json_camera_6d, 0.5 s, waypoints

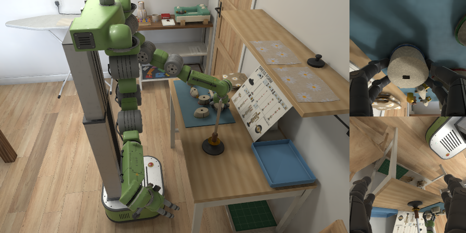R -57 345 1006, 30 36 88, -74 -49 45, 126, tips 18 -74 147, 18 74 147, -18 74 147, -18 -74 147. L 292 -77 1615, 6 35 93, -99 -9 10, 59, tips 18 37 147, 18 -38 147, -18 -39 147, -18 39 147. Base. Camera 1049, 1 -75 -67
{"right": {"position": [-0.057, 0.345, 1.006], "rotation": [-0.598, 0.792, -0.123, -0.744, -0.492, 0.453], "gripper": 0.126, "thumb": [0.018, -0.074, 0.147], "index": [0.018, 0.074, 0.147], "middle": [-0.018, 0.074, 0.147], "ring": [-0.018, -0.074, 0.147]}, "left": {"position": [0.292, -0.077, 1.615], "rotation": [-0.117, 0.931, -0.345, -0.991, -0.089, 0.095], "gripper": 0.059, "thumb": [0.018, 0.037, 0.147], "index": [0.018, -0.038, 0.147], "middle": [-0.018, -0.039, 0.147], "ring": [-0.018, 0.039, 0.147]}, "base": [0.000, 0.000, 0.000]}

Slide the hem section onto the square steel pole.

{"right": {"position": [-0.056, 0.344, 1.006], "rotation": [-0.599, 0.792, -0.123, -0.744, -0.492, 0.453], "gripper": 0.126, "thumb": [0.018, -0.074, 0.147], "index": [0.018, 0.074, 0.147], "middle": [-0.018, 0.074, 0.147], "ring": [-0.018, -0.074, 0.147]}, "left": {"position": [0.291, -0.085, 1.609], "rotation": [-0.119, 0.931, -0.344, -0.991, -0.093, 0.093], "gripper": 0.043, "thumb": [0.018, 0.028, 0.145], "index": [0.018, -0.024, 0.144], "middle": [-0.018, -0.024, 0.144], "ring": [-0.018, 0.023, 0.144]}, "base": [0.000, 0.000, 0.000]}
